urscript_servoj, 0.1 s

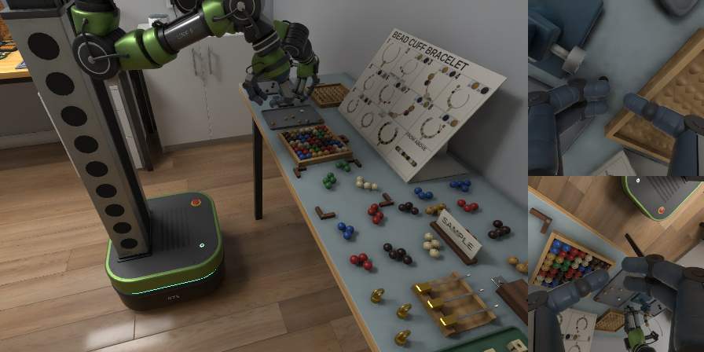R joints 21 -15 129 -4 -83 -152, 384 -307 962, 0 26 -96, -71 68 19, 13, tips 0 -16 129, 12 14 130, -12 14 130. L joints -30 28 51 -43 -61 -103, 621 -5 818, 6 1 -100, 85 52 6, 13, tips 0 16 129, 12 -14 131, -12 -14 131. Torso joints 716. Base. Camera 190 -990 1308, 20 75 -63, 97 -26 0
servoj([0.3622, -0.2572, 2.2494, -0.0627, -1.4554, -2.6586]) # right
rq_move(230) # right
set_thumb([0.000, -0.016, 0.129]) # right
set_index([0.012, 0.014, 0.130]) # right
set_middle([-0.012, 0.014, 0.130]) # right
servoj([-0.5172, 0.4826, 0.8833, -0.7512, -1.0586, -1.7907]) # left
rq_move(229) # left
set_thumb([0.000, 0.016, 0.129]) # left
set_index([0.012, -0.014, 0.131]) # left
set_middle([-0.012, -0.014, 0.131]) # left
set_torso([0.716])
set_base([0.000, 0.000, 0.0000])

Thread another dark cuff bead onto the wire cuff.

rq_move(229) # right
servoj([-0.5120, 0.4964, 0.8721, -0.7107, -1.1047, -1.7781]) # left
rq_move(228) # left
set_thumb([0.000, 0.015, 0.129]) # left
set_index([0.012, -0.015, 0.130]) # left
